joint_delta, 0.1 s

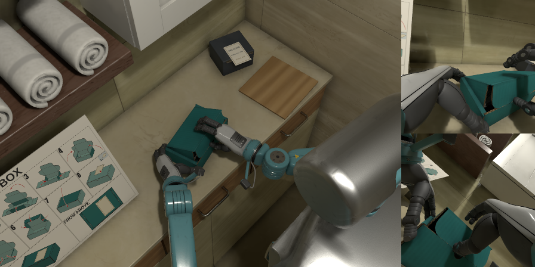R joints 15 25 -49 108 -63 -42 82, 515 -81 962, 81 13 -57, 56 12 82, 60, tips 15 6 124, 21 80 126, 4 80 125. L joints 25 15 -38 94 16 -40 67, 535 2 904, 17 -72 -67, -98 -18 -7, 96, tips 15 15 121, 21 -111 120, 4 -109 125. Torso joints 362. Base. Camera 30 366 2010, 40 -35 -84, -71 -71 -4

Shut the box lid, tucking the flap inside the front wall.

R527503496520625471398484t502509501i500500500m500500500 L502503494500509503494499t497488503i500513504m502516502 B500500500
